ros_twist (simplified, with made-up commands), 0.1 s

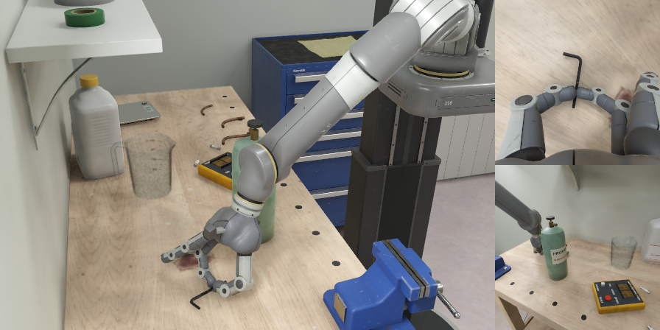R 337 -598 7, 15 -41 -90, -80 -58 13, 0, tips 0 -14 157, 30 114 166, 0 8 160, -30 119 162. Camera 1198 -700 737, -87 18 -46, 20 98 0

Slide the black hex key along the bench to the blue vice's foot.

twist: {linear: {x: 0.036, y: 0.198, z: -0.004}, angular: {x: 0.02, y: 0.01, z: 0.51}}
gripper: {position: 0.000}
thumb: {thumb_x: 0.000, thumb_y: 0.000, thumb_z: 0.000}
index: {index_x: 0.000, index_y: -0.008, index_z: 0.012}
middle: {middle_x: 0.000, middle_y: 0.000, middle_z: 0.000}
ring: {ring_x: 0.000, ring_y: 0.000, ring_z: 0.000}
